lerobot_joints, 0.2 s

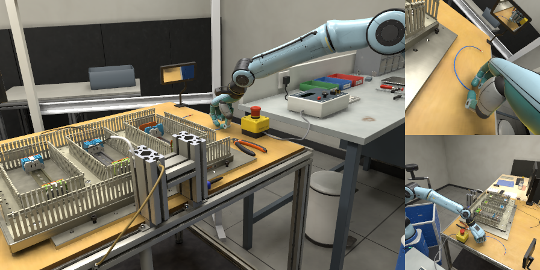R joints -62 16 28 71 -28 35 45, 656 684 -5, 0 0 -100, 81 58 0, 4, tips 21 40 128, 22 72 129, 7 52 88, -12 48 79, -26 46 71. Camera -552 633 436, 93 9 -36, 9 -100 -3
{"j1.pos": -62.1, "j2.pos": 15.6, "j3.pos": 27.9, "j4.pos": 70.8, "j5.pos": -28.0, "j6.pos": 34.9, "j7.pos": 45.3, "grip.pos": 4, "thumb_x.pos": 20.6, "thumb_y.pos": 39.7, "thumb_z.pos": 128.1, "index_x.pos": 21.6, "index_y.pos": 72.1, "index_z.pos": 129.5, "middle_x.pos": 7.4, "middle_y.pos": 51.8, "middle_z.pos": 88.2, "ring_x.pos": -11.7, "ring_y.pos": 47.8, "ring_z.pos": 78.7, "little_x.pos": -25.6, "little_y.pos": 46.4, "little_z.pos": 70.9}

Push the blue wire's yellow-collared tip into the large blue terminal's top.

{"j1.pos": -62.3, "j2.pos": 15.9, "j3.pos": 28.0, "j4.pos": 70.6, "j5.pos": -28.3, "j6.pos": 34.7, "j7.pos": 45.8, "grip.pos": 4, "thumb_x.pos": 20.6, "thumb_y.pos": 39.7, "thumb_z.pos": 128.1, "index_x.pos": 21.5, "index_y.pos": 72.3, "index_z.pos": 129.6, "middle_x.pos": 7.3, "middle_y.pos": 51.8, "middle_z.pos": 88.2, "ring_x.pos": -11.7, "ring_y.pos": 47.9, "ring_z.pos": 78.9, "little_x.pos": -25.4, "little_y.pos": 46.5, "little_z.pos": 70.9}
